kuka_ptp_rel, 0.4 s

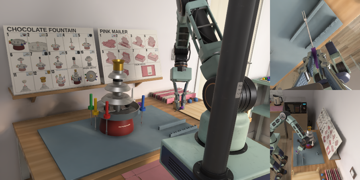R joints 3 39 -25 95 15 73 -11, 420 -146 984, -36 16 -92, -40 -92 0, 11. Torso joints 402. Base. Camera -390 497 1358, 86 -42 -29, -42 -90 5

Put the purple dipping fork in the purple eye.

PTP_REL {A1 3.53, A2 6.55, A3 1.82, A4 -11.74, A5 12.71, A6 22.51, A7 18.73}
GRIP(0.0)
